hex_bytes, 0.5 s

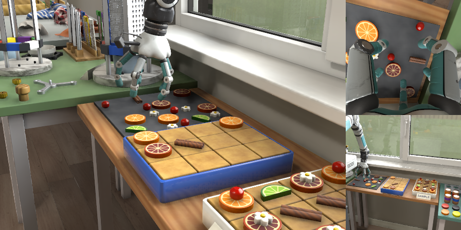R -82 337 1117, -22 97 0, 32 7 94, 109, tips 0 -63 147, 60 -20 147, 37 50 147, -37 51 147, -60 -19 147. Base. Camera 400, 0 35 94, 100 1 0

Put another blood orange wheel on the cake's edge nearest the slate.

7D18118EC8008008004F4800800800800800800800800800800800800800800800800800800
